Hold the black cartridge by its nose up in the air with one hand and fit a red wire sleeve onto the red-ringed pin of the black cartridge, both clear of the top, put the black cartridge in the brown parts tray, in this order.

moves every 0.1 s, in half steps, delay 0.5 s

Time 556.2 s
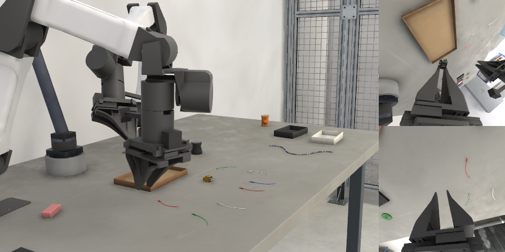C512 R478574451499600501580500560018 L463565507507581442530443424010

hold
hold
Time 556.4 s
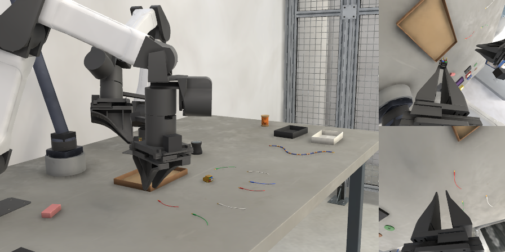C512 R480578460500600501586500552018 L462564508505579439512438422010

hold
R505508503498502501500
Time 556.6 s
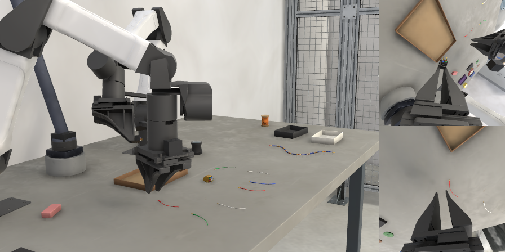C512 R481581464501600501587499550018 L464564509504578438505437422010

R514514507498504501500
R522518508498506501500
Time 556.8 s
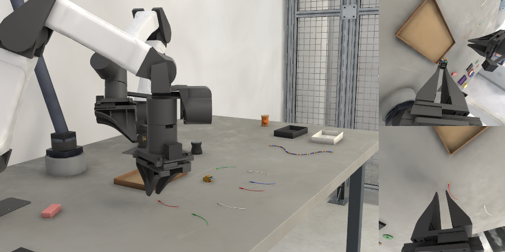C512 R480582465501600501587499550018 L465564509505578438505437422010

R525518508
R519520505
R511522501499502498500
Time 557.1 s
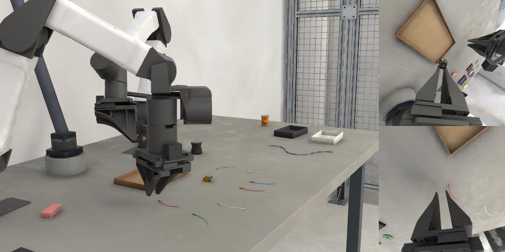C512 R480582465501600501587499550018 L465564509505578438505437422010

R504520499
R501518502
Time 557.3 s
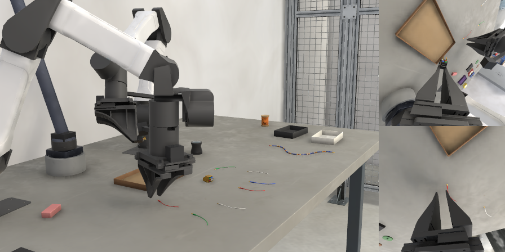C512 R482584466500600501588500548018 L465564509505578438505437422010

hold
R499516498
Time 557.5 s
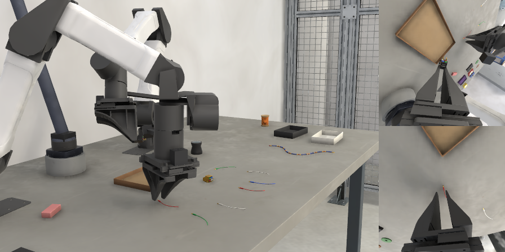C512 R484586467500600501588500547018 L465564509505578438505437422010

hold
hold
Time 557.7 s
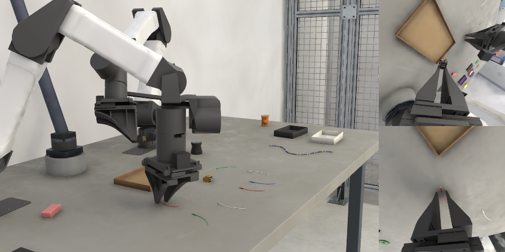C512 R485587467500600501588499547018 L465564509505578438505437422010

R499506498
R499494498
R497494500
R500498500
R504510502
R500520497
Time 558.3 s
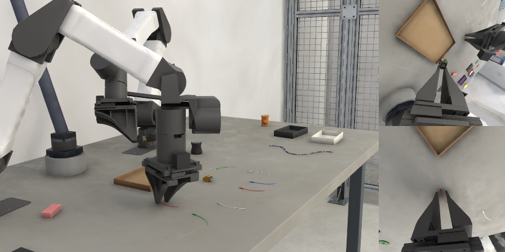C512 R485587467501600501589499546018 L465564509505578438505437422010

R500518497
hold
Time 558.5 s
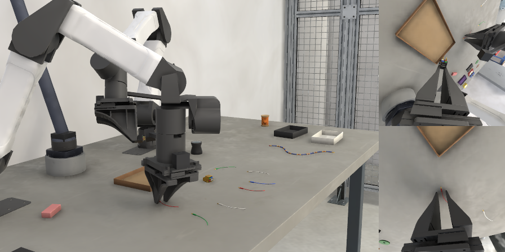C512 R484587467499600501588501547018 L465564509505578438505437422010

R499518498
hold
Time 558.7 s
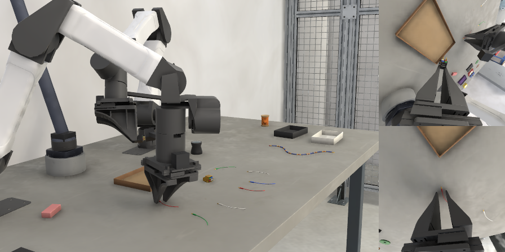C512 R484587467500600501588500547018 L465564509505578438505437422010

R498518501498500501493
R499516498
R496512495498500501500
R496512498498498501497
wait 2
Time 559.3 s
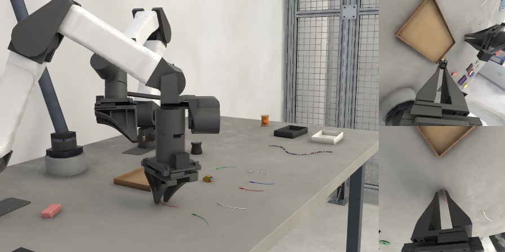C512 R484587467500600501588499547017 L465564509505578438505437422010

hold
R495512497497500503494
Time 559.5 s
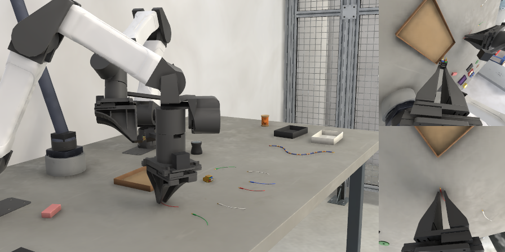C512 R485587467501600501589499546011 L465564509505578438505437422010

hold
hold
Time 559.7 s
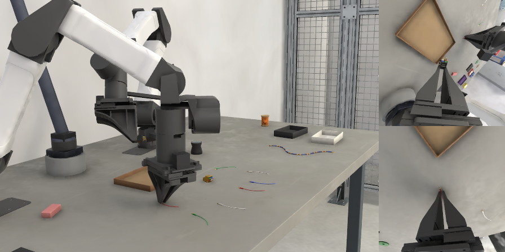C512 R485587467501600501588499547006 L465564509505578438505437422010

hold
R494498499
R494482502500498503500
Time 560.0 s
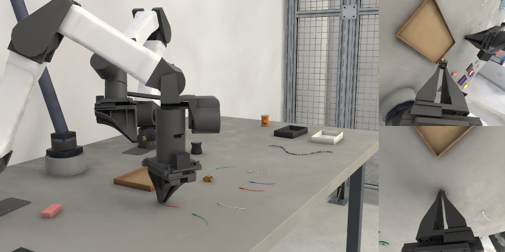C512 R485587467501600501588499547002 L465564509505578438505437422010

R499460511501494502500
R506440523507488496500
R511436551524472491500
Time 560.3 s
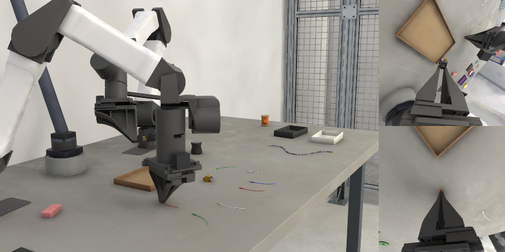C512 R485587467501600501589499546001 L465564509505578438505437422010

R512444571538454487500
R509454586550438482500
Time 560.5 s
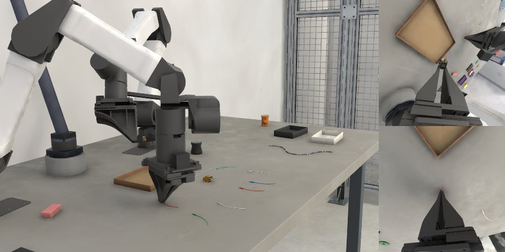C512 R484586468499600501588500547001 L465564509505578438505437422010

R508460592555432478500
R508466595555432475500
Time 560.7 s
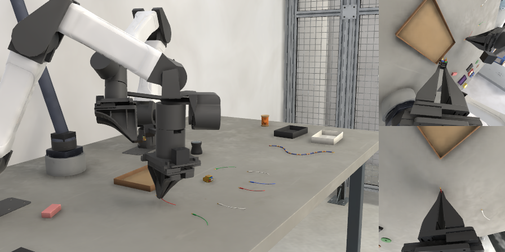C512 R484583469498600502587500549001 L465564509505578438505437422010

R511468598554432471500
R509468599556434464500
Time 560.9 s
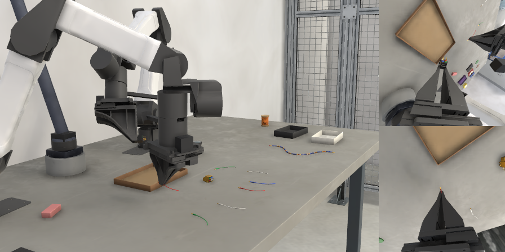C512 R485578474501599511581493558001 L465564509505578438505437422010

R507468593555438463500
R496474573544452469500
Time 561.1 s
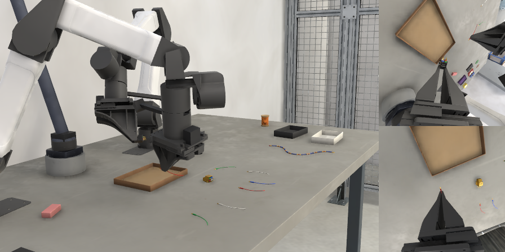C512 R486572485503594535561471574001 L465564509505578438505437422010

R485482551532466476500
R477490529518480488500
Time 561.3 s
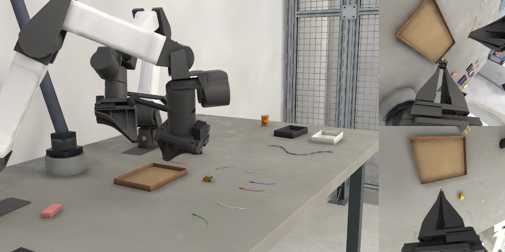C512 R487569495502585552539452578001 L465564509505578438505437422010

R476496512
R485496504503498497500
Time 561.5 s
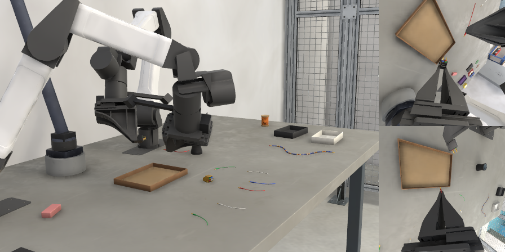C512 R487565504499574568515433573001 L465564509505578438505437422010

hold
hold
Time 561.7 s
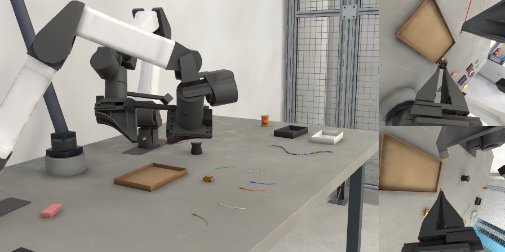C512 R486563510496565576500424566001 L465564509505578438505437422010

R497494503
hold
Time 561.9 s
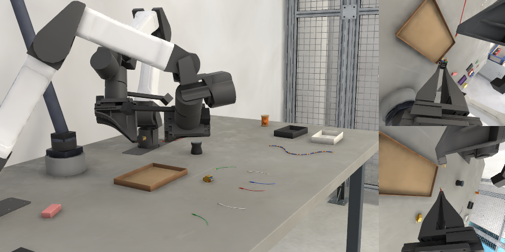C512 R484563511494564577497423563001 L465564509505578438505437422010

hold
R491494508500496500500
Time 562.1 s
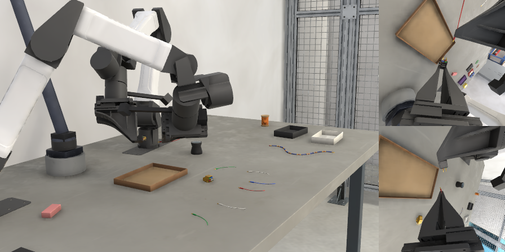C512 R483563511495563577497422563001 L465564509505578438505437422010

R483490511500494500500
R480488511500492500500
R482490510502494499500
R481490508500494500500
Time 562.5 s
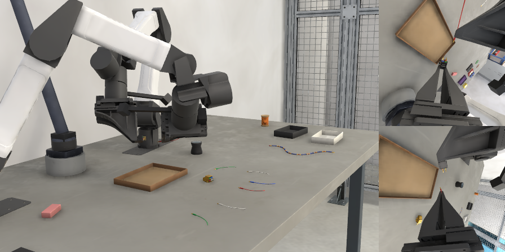C512 R483563511495563577497423563001 L465564509505578438505437422010

R481492508501492502500
R487494506
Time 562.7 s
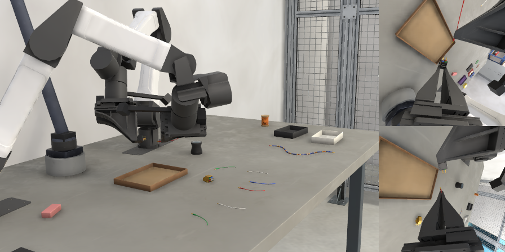C512 R481563512493563577496423563001 L465564509505578438505437422010

hold
hold
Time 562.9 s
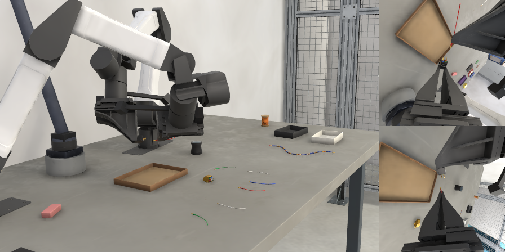C512 R480563513491563577495423563001 L465564509505578438505437422010

R501496502500500500500 L503500497
R503496503500502500500 L506500498500502500500
